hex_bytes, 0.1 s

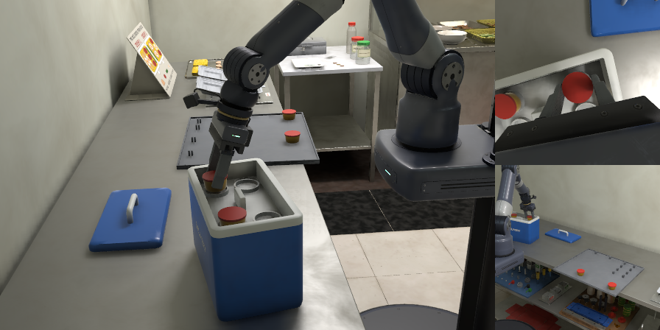R -83 442 985, -32 94 -8, -25 0 97, 49. Base. Camera 629, -2 39 92, 100 4 0

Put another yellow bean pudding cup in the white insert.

7F880181B80080080091D800800800
